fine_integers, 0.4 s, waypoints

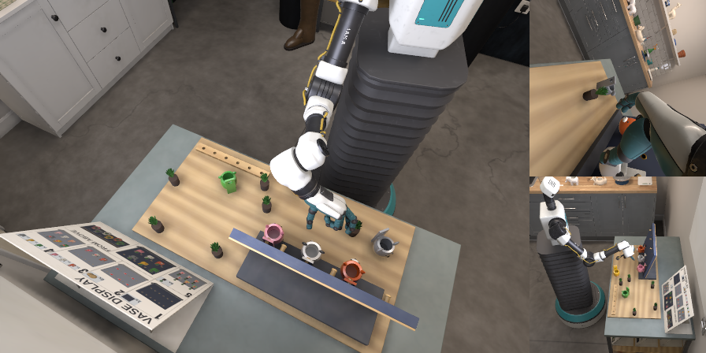R 555 -168 128, 41 13 -90, -9 99 10, 86, tips 15 -4 124, 23 98 125, 7 98 125, -10 40 66, -21 39 59. Base. Camera 884 -269 914, -49 -11 -86, -21 98 -1
55458,-16836,12832,-979,27039,1688,8639,1516,-374,12423,2327,9769,12494,655,9760,12518,-956,4021,6583,-2137,3866,5946,0,0,0

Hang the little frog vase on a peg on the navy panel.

49919,-30419,14026,-2423,26437,1993,8671,1472,-443,12474,2322,9766,12496,653,9719,12576,-959,4029,6532,-2119,3867,5949,-1,1,0
